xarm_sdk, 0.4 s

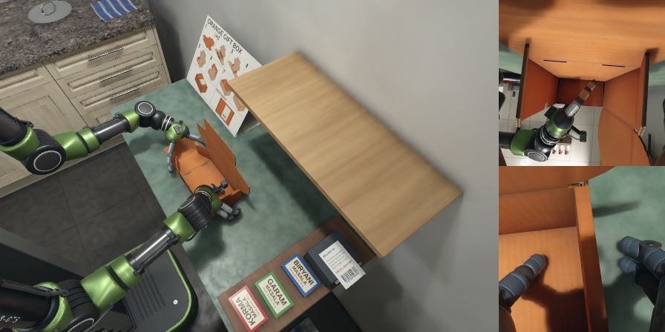R 527 -91 23, 57 -5 -82, -1 -100 5, 77, tips 0 -47 145, 12 47 147, -12 46 146. L 499 123 41, 0 -87 -50, 100 0 0, 126, tips 0 91 136, 12 -83 141, -12 -85 140. Base. Camera 349 -474 925, 30 44 -85, 83 -55 1
right.set_servo_cartesian([526.8, -91.2, 23.0, 176.2, -34.9, 1.5])
right.set_gripper_position(516)
right.move_thumb(0.0, -47.3, 145.0)
right.move_index(11.5, 46.8, 146.7)
right.move_middle(-11.5, 45.9, 146.4)
left.set_servo_cartesian([499.1, 123.1, 40.7, 179.6, 60.1, 89.5])
left.set_gripper_position(850)
left.move_thumb(0.0, 91.0, 136.0)
left.move_index(11.5, -83.2, 140.9)
left.move_middle(-11.5, -85.3, 139.9)
base.move(0.0, 0.0, 0.0)

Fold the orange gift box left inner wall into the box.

right.set_servo_cartesian([522.3, -86.4, 25.4, 175.7, -32.1, 1.8])
right.set_gripper_position(537)
right.move_thumb(0.0, -49.2, 145.6)
right.move_index(11.5, 47.3, 146.3)
right.move_middle(-11.5, 48.1, 146.8)
left.set_servo_cartesian([500.3, 142.7, 39.6, 179.4, 57.2, 89.4])
left.move_thumb(0.0, 92.7, 133.7)
left.move_index(11.5, -90.2, 136.0)
left.move_middle(-11.5, -91.1, 135.6)
